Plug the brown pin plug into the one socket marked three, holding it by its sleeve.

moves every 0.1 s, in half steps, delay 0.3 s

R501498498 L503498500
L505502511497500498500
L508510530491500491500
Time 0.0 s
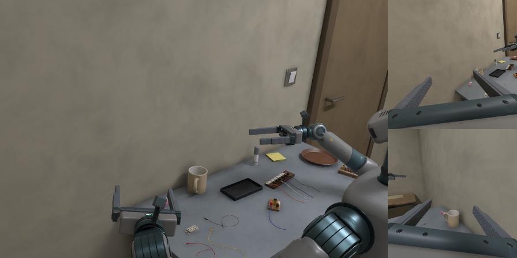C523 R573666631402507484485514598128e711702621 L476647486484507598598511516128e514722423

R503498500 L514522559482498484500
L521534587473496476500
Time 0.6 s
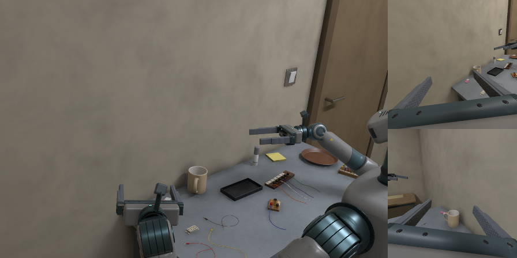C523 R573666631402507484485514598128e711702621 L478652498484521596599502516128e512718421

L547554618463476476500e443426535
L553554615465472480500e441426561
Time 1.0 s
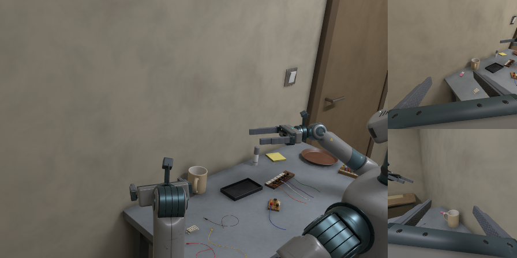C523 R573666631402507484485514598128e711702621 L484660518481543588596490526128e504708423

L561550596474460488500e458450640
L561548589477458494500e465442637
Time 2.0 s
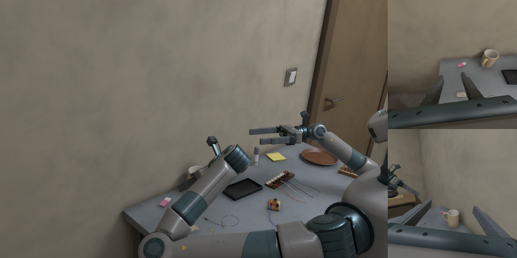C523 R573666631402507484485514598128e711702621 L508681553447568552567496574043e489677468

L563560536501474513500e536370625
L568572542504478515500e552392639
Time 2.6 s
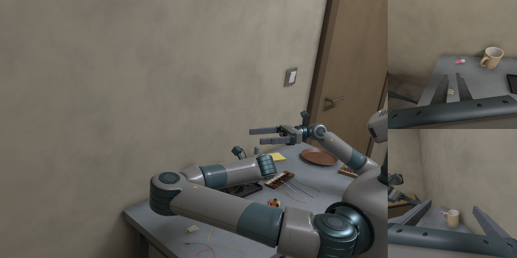C523 R574666631402507484485514598128e711702622 L523696563431561539550501586024e496647496

L514558542505532504500e507484507
L505540531503526500500e492500487
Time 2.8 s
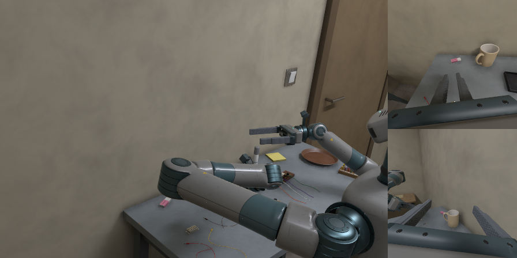C523 R574666631402507484485514598128e711702622 L527703569430556543553502585024e501643505

L502526521501520498500e489506482
Le491502486
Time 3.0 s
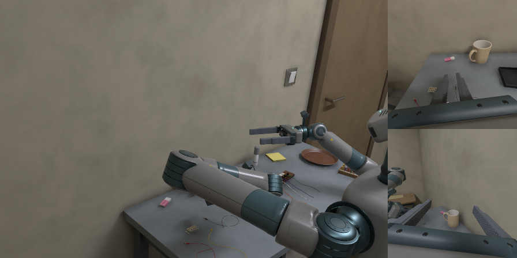C523 R574666631402507484485514598128e711702621 L528709573433554550560501580024e502640507

L501506506501508498500
hold
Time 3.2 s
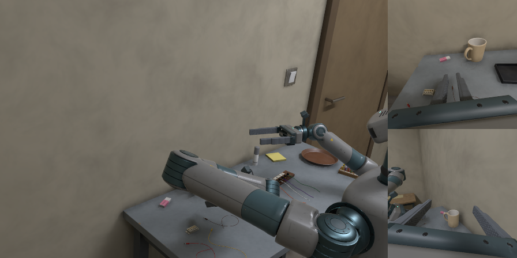C523 R573666631402507484485514598128e711702622 L529711575436554554565501576024e501641505

hold
hold
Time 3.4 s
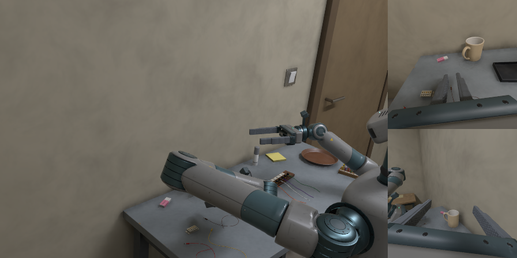C523 R574666631402507484485514598128e711702622 L529712576437554556567501574024e501641505

hold
hold
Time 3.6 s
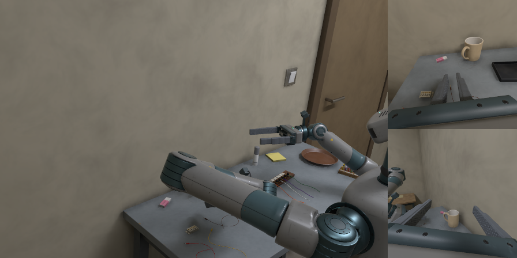C523 R574666631402507484485514598128e711702622 L529712576438554557568500574024e501641504

hold
L499498494
L499496494
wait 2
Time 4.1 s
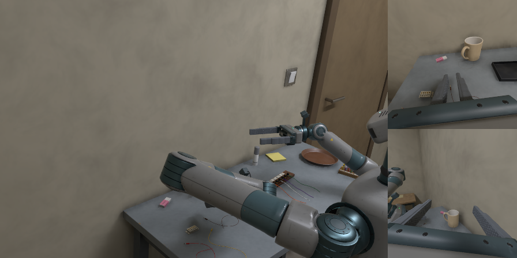C523 R574666631402507484485514598128e711702622 L529712576438555557568500574024e501641504

hold
L496518492500494500500
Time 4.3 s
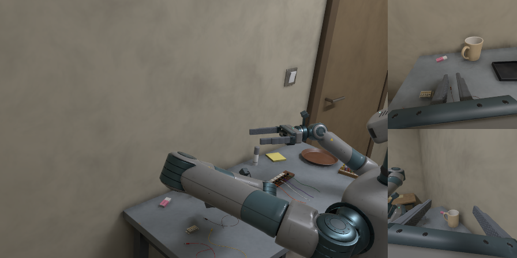C523 R574666631402507484485514598128e711702622 L529712576438555557568500574024e500641504

L489538487500488500500
L487554483500486500500e507548517
L488556486500486500500e505548516
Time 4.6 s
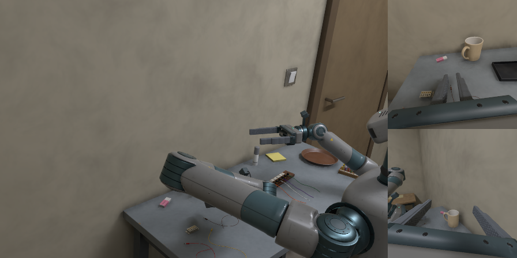C523 R574666631402507484485514598128e711702622 L529712576438554557568500574024e500641504

L491548489e507536515
L494536491500494500500e504530508
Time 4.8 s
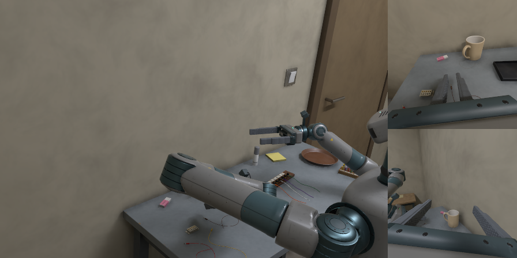C523 R574666631402507484485514598128e711702622 L528716575436555554565500576024e501645505

L497524493
hold
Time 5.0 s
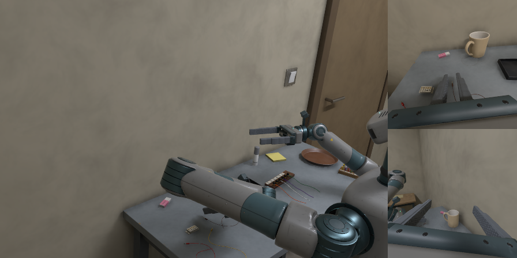C523 R574666631402507484485514598128e711702622 L527720574434555552562500578024e501649507

L500504497
hold
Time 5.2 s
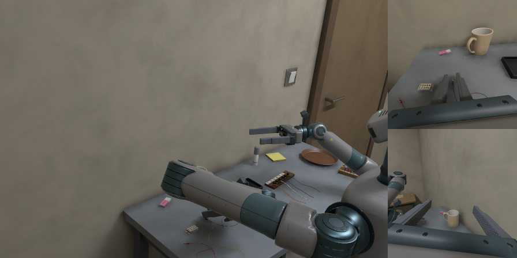C523 R574666631402507484485514598128e711703622 L526723573434555551561501579024e502651507

hold
hold
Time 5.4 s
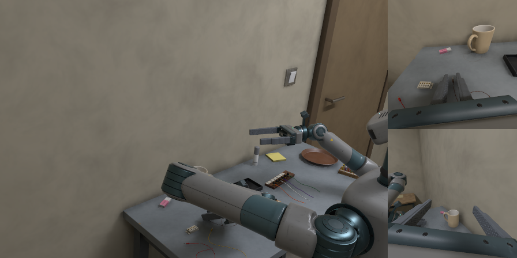C523 R574666631402507484485514598128e711703622 L526724573433555551561501579024e502651507

L501504498
L500508500
L500510500
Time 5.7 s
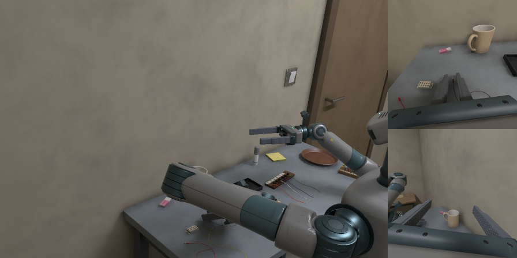C523 R574666631402507484485514598128e711703622 L526724573433555551561501579024e502651507

L500510497
L500506497
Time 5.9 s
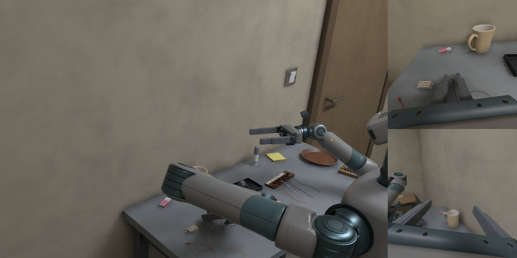C523 R574666631402507484485514598128e711703622 L526725573433555551561501579024e502652507

hold
hold
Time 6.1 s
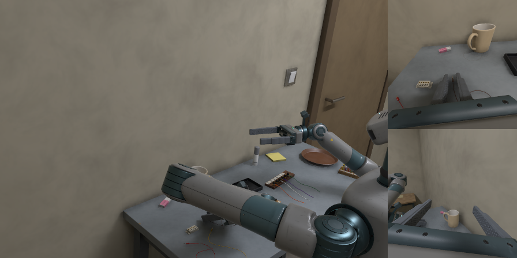C523 R574666631402507484485514598128e711703622 L526726573433555551561501579024e502652507

L500502497500502500476
hold
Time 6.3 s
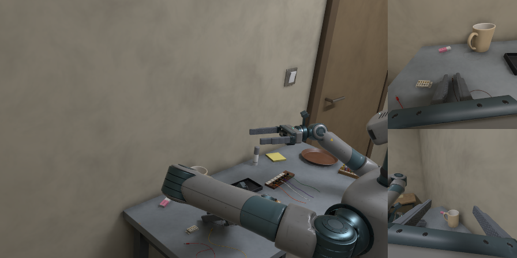C523 R574666631402507484485514598128e711703622 L526726573433554551561500579024e502653507

L498502496500500500500
hold
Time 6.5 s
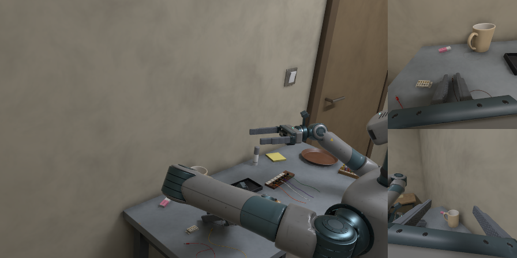C523 R574666631402507484485514598128e711703622 L526726573434554551561500579010e502653507

hold
hold
